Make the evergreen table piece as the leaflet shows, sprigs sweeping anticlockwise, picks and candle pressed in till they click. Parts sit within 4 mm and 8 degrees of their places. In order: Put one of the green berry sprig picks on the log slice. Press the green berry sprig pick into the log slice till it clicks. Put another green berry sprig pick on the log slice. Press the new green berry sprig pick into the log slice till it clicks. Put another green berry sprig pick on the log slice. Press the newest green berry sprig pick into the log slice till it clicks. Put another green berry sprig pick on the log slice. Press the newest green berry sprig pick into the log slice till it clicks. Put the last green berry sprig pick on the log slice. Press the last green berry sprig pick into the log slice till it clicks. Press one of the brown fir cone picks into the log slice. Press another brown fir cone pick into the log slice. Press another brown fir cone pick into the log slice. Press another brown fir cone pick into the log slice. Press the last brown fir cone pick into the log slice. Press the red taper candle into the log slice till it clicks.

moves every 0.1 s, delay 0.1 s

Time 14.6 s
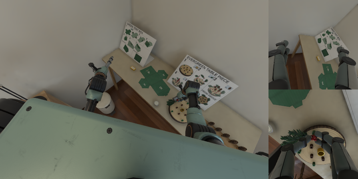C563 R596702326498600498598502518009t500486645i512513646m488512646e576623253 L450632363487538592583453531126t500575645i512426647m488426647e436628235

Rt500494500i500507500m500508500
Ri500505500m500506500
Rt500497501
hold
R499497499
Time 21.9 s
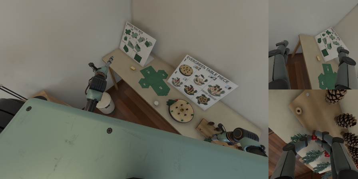C563 R649705253500600500597500523008t500488646i512513647m488512648e616602196 L450632364487538592583453531126t500575645i512426647m488426647e435628236

Ri500492497
Ri500494498
hold
hold
R499497500499500501500t500507497i500494498
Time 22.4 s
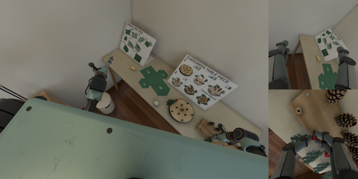C563 R649705253500600500597500523006t500489645i512513646m488511647e616602196 L450632364487538592583453531126t500575645i512426647m488426647e435628236

R499495501499500502500
R499494501499500502500
R499494500498500501500
R499492499499500500500
R499489499
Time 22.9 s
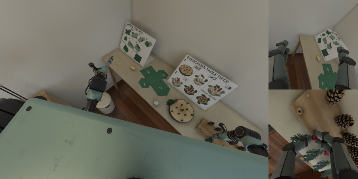C563 R649702254498600497597503523006t500489645i512513646m488511646e617602197 L450632364487538592583453531126t500575645i512426647m488426647e435628236

R499482499
R498476500
R493474503500499500500
R487474508500498500500
R479482514500495500500
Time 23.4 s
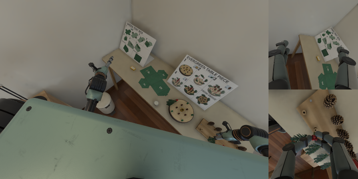C563 R648692255498600498597502524006t500489645i512513646m488511646e624592194 L450632364487538592583453531126t500575645i512426647m488426647e435628236

R471490520500491501500t500508497i500493498m500494498
R464495527500487500500
R458498531500483500500m500494497
R457499531500481500500i500492497
R460499529500481500500m500493497
